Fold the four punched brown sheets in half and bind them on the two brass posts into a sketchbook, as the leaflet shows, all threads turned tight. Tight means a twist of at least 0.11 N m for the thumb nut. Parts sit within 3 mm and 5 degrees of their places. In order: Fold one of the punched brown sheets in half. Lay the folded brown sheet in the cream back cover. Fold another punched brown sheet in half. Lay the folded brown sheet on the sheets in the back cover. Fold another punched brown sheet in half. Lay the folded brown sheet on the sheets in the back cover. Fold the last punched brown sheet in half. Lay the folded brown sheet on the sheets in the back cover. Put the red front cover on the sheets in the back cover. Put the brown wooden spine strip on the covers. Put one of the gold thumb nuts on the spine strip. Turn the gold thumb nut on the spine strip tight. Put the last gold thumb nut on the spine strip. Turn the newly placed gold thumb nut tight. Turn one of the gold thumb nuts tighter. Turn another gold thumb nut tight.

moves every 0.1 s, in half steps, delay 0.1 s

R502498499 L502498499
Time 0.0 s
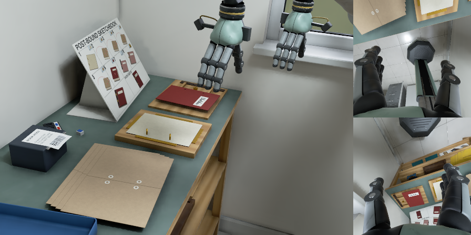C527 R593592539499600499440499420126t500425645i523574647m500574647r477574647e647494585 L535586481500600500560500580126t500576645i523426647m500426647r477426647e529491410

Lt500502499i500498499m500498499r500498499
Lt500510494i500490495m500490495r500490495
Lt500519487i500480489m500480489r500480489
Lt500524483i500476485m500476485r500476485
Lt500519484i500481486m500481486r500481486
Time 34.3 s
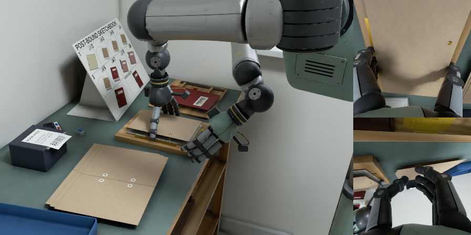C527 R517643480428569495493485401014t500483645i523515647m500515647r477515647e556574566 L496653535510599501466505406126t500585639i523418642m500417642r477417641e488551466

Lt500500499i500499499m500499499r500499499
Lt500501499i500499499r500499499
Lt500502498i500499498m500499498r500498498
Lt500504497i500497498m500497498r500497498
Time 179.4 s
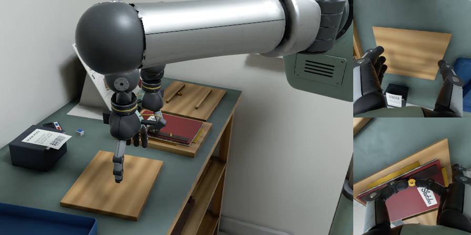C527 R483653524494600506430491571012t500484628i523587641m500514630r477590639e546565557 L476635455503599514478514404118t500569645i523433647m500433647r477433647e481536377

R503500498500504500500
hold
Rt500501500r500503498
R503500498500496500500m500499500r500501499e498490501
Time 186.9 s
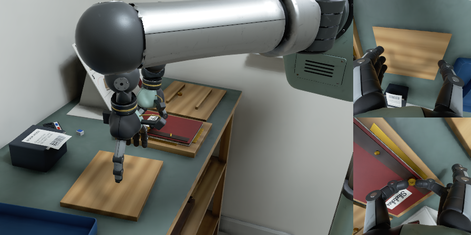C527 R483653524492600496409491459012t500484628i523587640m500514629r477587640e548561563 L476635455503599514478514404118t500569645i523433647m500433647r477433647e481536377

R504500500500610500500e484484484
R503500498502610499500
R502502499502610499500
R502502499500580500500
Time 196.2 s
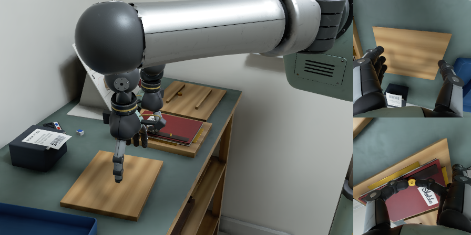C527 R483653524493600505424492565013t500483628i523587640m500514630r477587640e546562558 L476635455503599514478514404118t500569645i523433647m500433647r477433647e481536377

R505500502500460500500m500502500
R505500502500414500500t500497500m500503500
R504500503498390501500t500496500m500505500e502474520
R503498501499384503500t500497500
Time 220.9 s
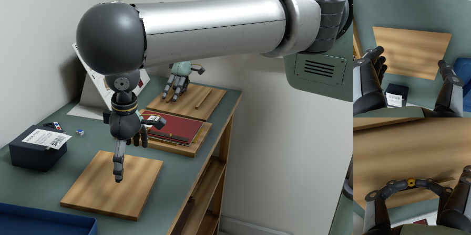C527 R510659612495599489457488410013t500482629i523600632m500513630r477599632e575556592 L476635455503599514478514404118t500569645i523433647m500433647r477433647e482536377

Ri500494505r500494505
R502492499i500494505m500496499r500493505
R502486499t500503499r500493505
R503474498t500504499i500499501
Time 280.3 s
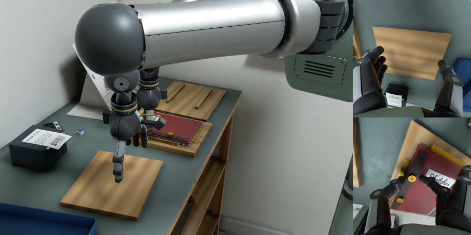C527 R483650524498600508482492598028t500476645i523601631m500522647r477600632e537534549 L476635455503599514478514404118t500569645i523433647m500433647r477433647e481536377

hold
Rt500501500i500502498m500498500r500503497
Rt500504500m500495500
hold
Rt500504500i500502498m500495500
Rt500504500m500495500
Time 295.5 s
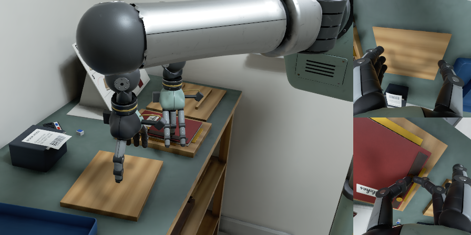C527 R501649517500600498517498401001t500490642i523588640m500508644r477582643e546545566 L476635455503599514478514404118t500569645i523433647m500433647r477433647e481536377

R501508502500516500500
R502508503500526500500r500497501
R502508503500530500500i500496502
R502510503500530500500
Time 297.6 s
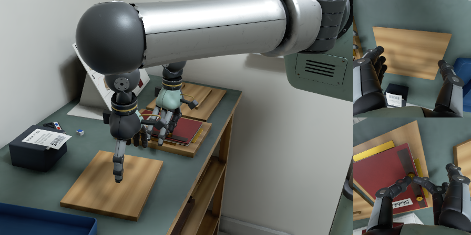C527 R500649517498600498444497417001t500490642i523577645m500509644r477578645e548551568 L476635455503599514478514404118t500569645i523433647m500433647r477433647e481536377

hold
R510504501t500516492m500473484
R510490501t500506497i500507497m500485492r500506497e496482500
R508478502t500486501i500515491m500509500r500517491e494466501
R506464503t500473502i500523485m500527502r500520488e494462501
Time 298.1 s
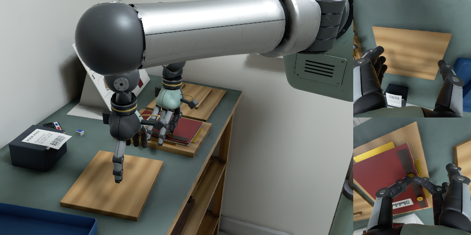C527 R500648518499600498444497417001t500490643i523581644m500509644r477581643e548547568 L475635455503599514478514404118t500569645i523433647m500433647r477433647e481536377

R507454501t500472503m500532503r500516489e493450499
R507444501i500511491m500522502r500511492e493442499
R516432496e499436503 Le497498502
R529422491502502499500t500495500m500502500e503414501
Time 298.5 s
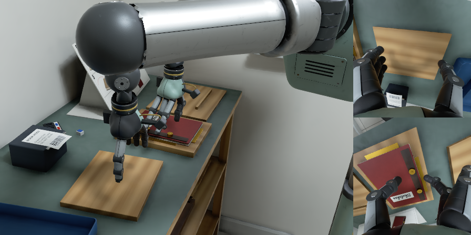C527 R502637517499600498443497418056t500464645i523601631m500537647r477602630e547534570 L476634455503599514478514404118t500569645i523433647m500433647r477433647e482536377

R540420489i500502498e509414504
R542420488i500502498e514430504
R527452494
R511484499
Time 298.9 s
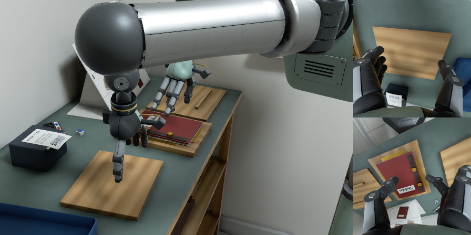C527 R509620515498600499443498418059t500461645i523598633m500538647r477602630e550520571 L476635455503599514478514404118t500569645i523433647m500433647r477433647e482537377

Ri500502498
hold
hold
hold
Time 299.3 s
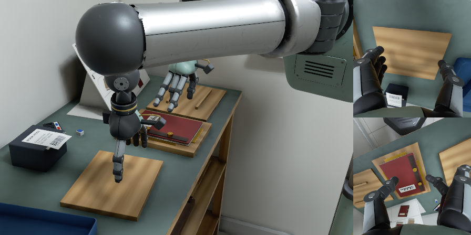C527 R509620515499600498443498418060t500461645i523596635m500538647r477601630e550520571 L475635455503599514478514404118t500569645i523433647m500433647r477433647e481536377

R504498500
hold
hold
hold
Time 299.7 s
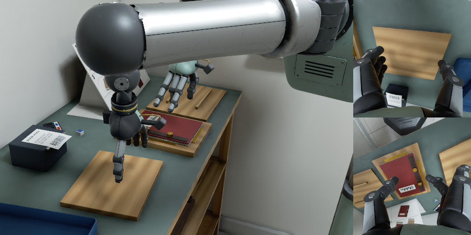C527 R509620515499600498443498418060t500461645i523596635m500538647r477601630e550520571 L476635455503599514478514404118t500569645i523433647m500433647r477433647e482536377

hold
hold
hold
hold
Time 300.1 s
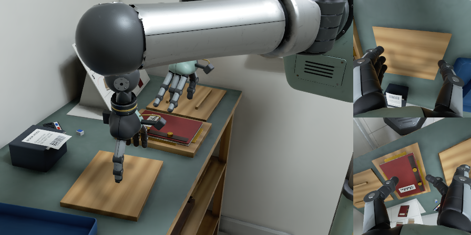C527 R509620515499600498443498418060t500461645i523596635m500538647r477601630e550520571 L476635455503599514478514404118t500569645i523433647m500433647r477433647e482536377

hold
hold
hold
hold
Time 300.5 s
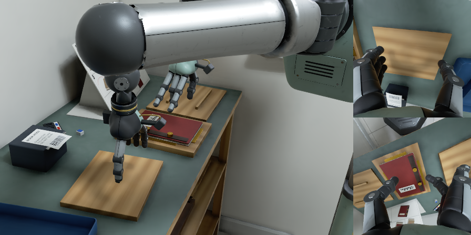C527 R509620515499600498443498418060t500461645i523596635m500538647r477601630e550520571 L476635455503599514478514404118t500569645i523433647m500433647r477433647e482536377

done
